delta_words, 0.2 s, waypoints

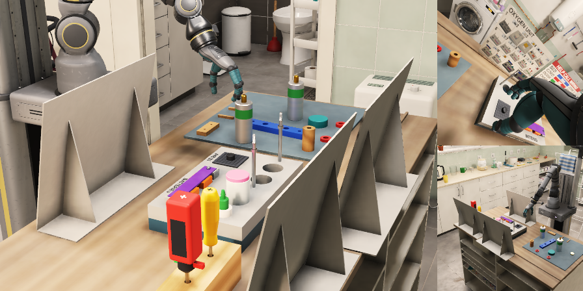R 9 496 1485, 0 100 0, 72 0 -69, 57, tips 13 4 104, 20 74 105, 5 74 105. Base. Camera 689, -1 39 92, 100 1 0

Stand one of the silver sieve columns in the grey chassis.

R right 34 down 6 away 112 cw 8 open 1t500500500i500500500m500501500
